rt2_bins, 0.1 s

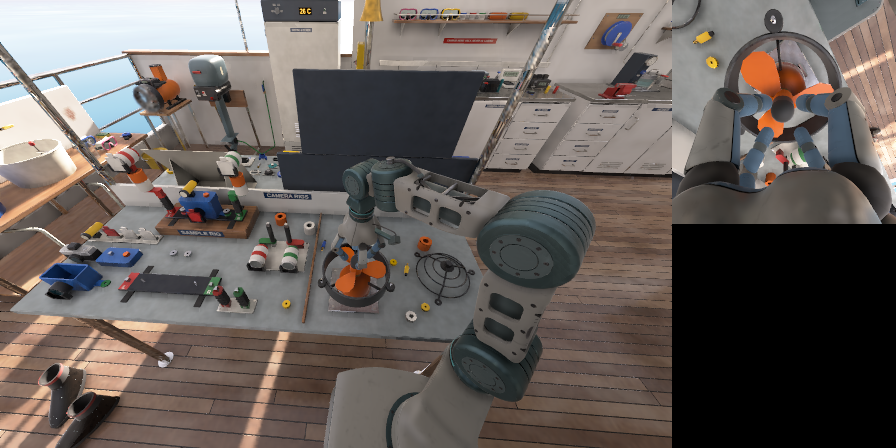R 425 179 210, 0 -1 -100, -26 97 -1, 50, tips 0 -34 158, 34 0 157, 0 35 158, -34 0 158. Base. Head 9 45. Camera 20 175 737, 70 11 -71, 16 -99 0

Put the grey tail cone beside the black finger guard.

0 128 128 121 128 128 128 176 128 128 128 128 128 128 128 128 128 128 128 128 128 128 128 128 128
